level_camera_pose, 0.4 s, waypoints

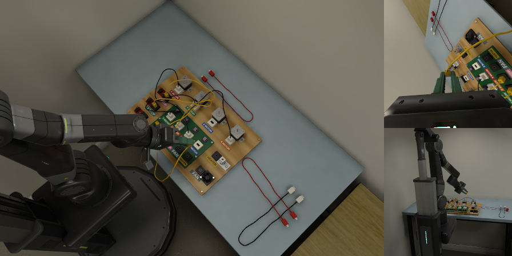R -88 1030 358, 76 65 8, -65 76 5, 13. Base. Camera 1237, -7 93 37, 100 7 0
R478757340576565508435576505013 B500500500

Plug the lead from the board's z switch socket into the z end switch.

R463759354574564520447575460000
